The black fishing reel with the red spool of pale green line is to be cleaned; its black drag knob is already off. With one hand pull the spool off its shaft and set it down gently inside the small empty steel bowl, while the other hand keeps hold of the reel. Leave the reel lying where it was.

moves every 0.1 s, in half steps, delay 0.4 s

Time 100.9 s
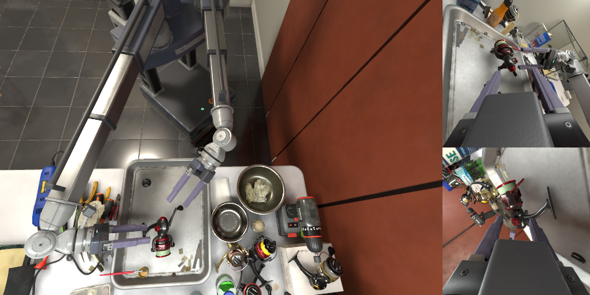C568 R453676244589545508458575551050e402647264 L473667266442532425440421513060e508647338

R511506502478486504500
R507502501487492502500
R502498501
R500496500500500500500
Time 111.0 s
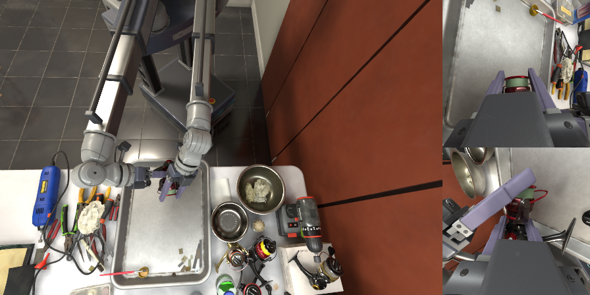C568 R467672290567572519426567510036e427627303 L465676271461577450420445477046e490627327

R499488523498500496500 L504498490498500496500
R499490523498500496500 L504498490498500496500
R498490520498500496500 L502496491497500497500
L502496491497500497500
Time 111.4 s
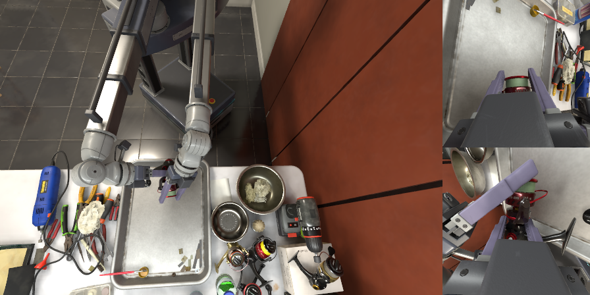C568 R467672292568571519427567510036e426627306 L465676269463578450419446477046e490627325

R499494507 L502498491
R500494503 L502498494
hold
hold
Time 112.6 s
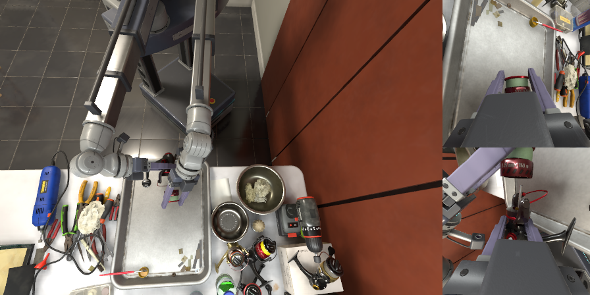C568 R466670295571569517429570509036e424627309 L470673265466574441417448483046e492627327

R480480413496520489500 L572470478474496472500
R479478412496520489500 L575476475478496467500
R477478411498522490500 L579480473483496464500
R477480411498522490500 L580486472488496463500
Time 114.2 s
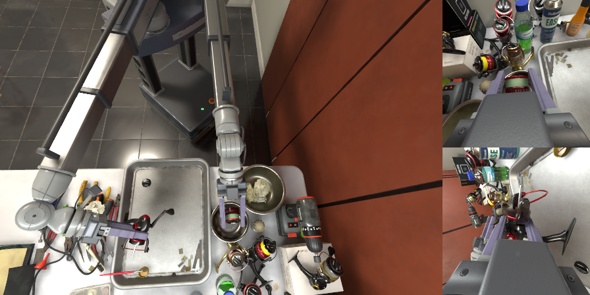C568 R454661245583554484452583530036e407627280 L517664249509559420400507494046e509627325

R499528502e498534499 L500530503e498534499
R499546502e501544498 L502546501e500544494
R499556502e504550498 L502558501e501550493
R502554501e504548498 L502556501e501548493
R502550501e503548500 L500552503e498548496
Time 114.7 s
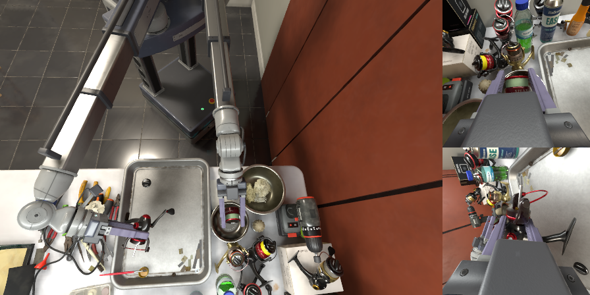C568 R454664245583554484452583529036e407630280 L517667250509559420400507494046e509630325

R500548503e500548500 L500550503e498548499
R500538503e496548502 L500540503e499548502
R500522503e496534502 L499524502e497534503
hold
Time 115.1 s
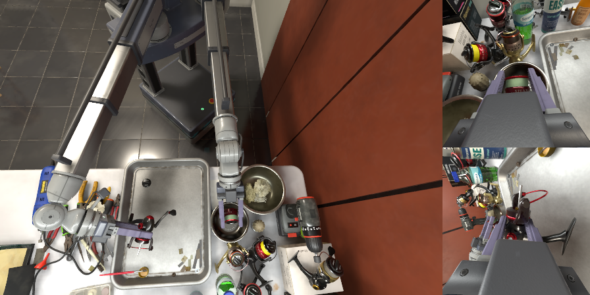C568 R454675244582555484451582530036e407640280 L517678249509560421400507494046e510640324

hold
hold
L502496501
hold
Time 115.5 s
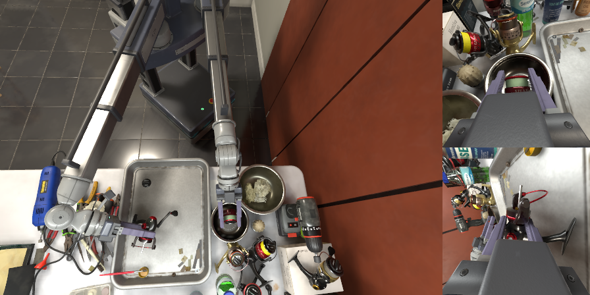C568 R454682245583554484452583529036e407647280 L517685249509559420400507494046e509647325

L502498501501500498500
R499500502500500503500 L500504503504500498500
R499504502500502506500 L499510502507502498500
R499506502502502507500 L499510502510502498500
R500504503 L499508502
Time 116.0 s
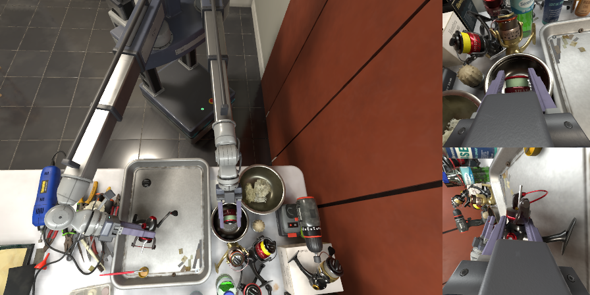C568 R454681245583554484452583529036e407647280 L517684249509559420400507494046e509647325

L500502503504500498500
hold
hold
hold
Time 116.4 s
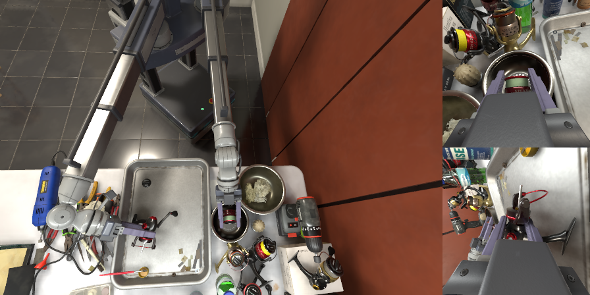C568 R454683245581557483450581531036e407647280 L517687249509563423400509495046e509647323

L500496500
L500498500
L500498503502500501500
L500498503
L502496501500500500500
L502496501
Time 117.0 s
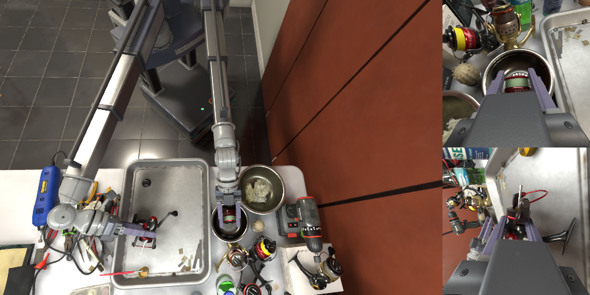C568 R454683245580557483449580531036e408647280 L517687249510564423401509495046e509647322

hold
hold
hold
hold
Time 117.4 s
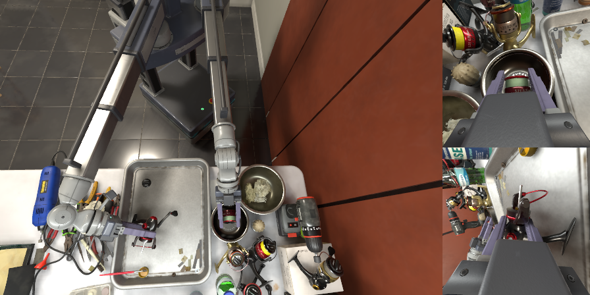C568 R454683245580557483449580531036e408647280 L517687249509564424401509495046e509647322

hold
R500496503 L500496503500500500510
L500496503500500500507
R500496503500500500500
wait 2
R500496500500500500500
R500496500500500500515
hold
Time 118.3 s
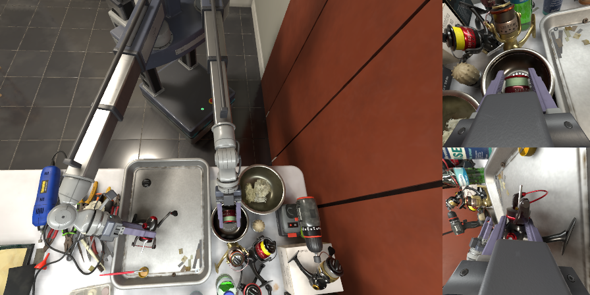C568 R454683245580557483449580531036e408647280 L517687249510564424401509495052e509647322

hold
hold
R500496503
hold
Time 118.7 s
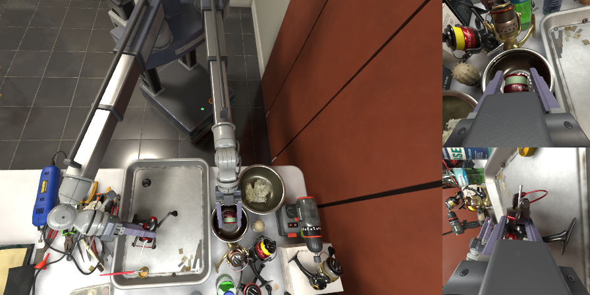C568 R454684245580558484449580531036e408647280 L517687249510564424401509495053e509647322

L500496500
L500486500494500500500
L500472500486500498500
L502456501476500497500
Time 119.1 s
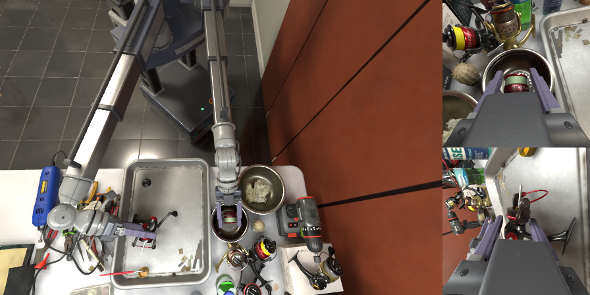C568 R454684245580558484449580531051e408647280 L517687249510564424401509495053e509647322

R499494502 L502442501471500496500
R486484504498500493500 L502434501466500497500
R471470509496500486500 L500428500464500495500
R455452511494500476500 L500426500464500495500
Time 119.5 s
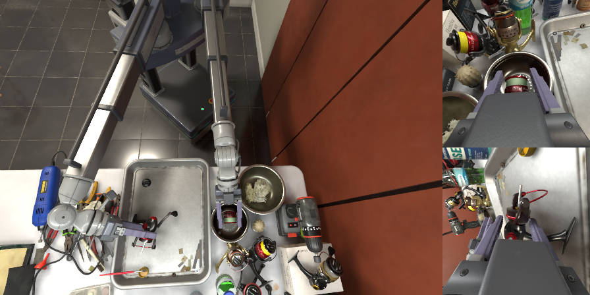C568 R454684245580558484449580531051e408647280 L517683249510557419401510494053e509647325

R453436512494500471500 L500428500467500495500
R465424509493500465500 L502438501473500498500
R482422505492500464500 L502452501479500497500
R495430503492500469500 L502470501487500499500
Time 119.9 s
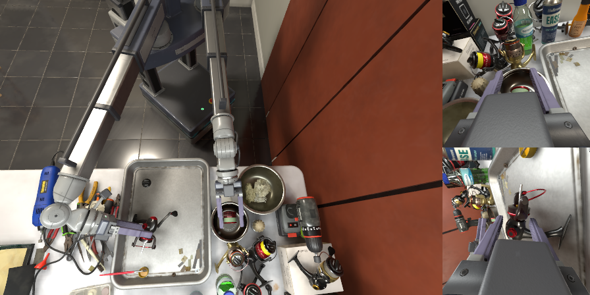C568 R449679246585550482456585529051e401647282 L517671249512537408401511492053e508647332

R499444502494500476500
R502466501
R502482501500500494500
R502492501
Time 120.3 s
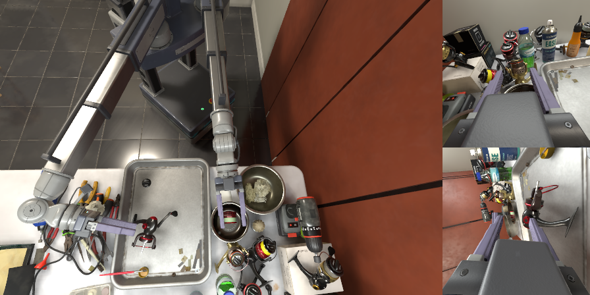C568 R444667247593531481474593526051e393647283 L517662249512524404401511490053e508647334

hold
hold
R502492501 L500492503
R502480501e500484497 L500480503e498484499
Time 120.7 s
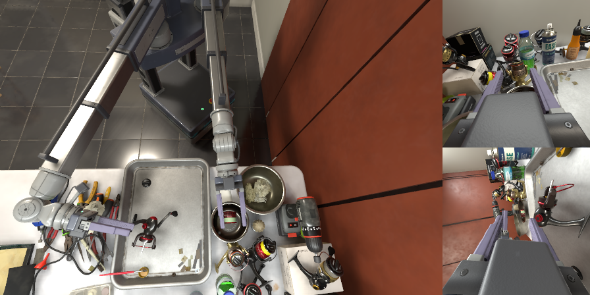C568 R444662247595523480482595524051e391647284 L517661249512523403401511490053e508647334

R502462501e498468499 L500464503e498468499
R500446503e498456499 L502448501e498456499
R500434503e497450500 L502436501e500450500
R500432503e497450500 L502434501e499450502
R502438501e498450499 L502438501e499450502
R502444501e498452499 L502444501e498452499
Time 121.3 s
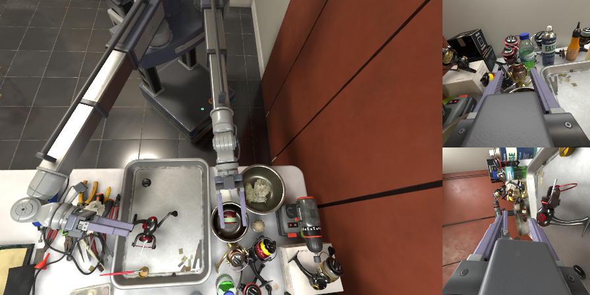C568 R444658247595523480482595524051e391642284 L517657249512523403401511490053e507642334

R502452501e500452497 L500454503e498452499
R502466501e500464497 L500468503e498464499
hold
hold
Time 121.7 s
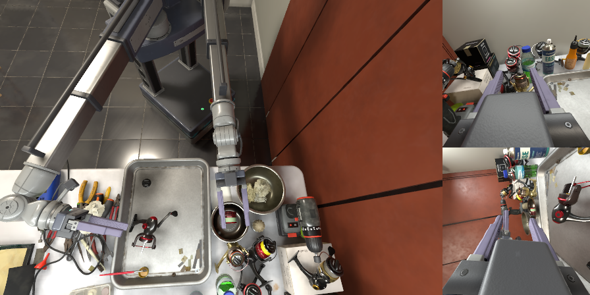C568 R444647247596522480483596524051e391632284 L517646249512521403401511490053e508632335

hold
hold
hold
hold
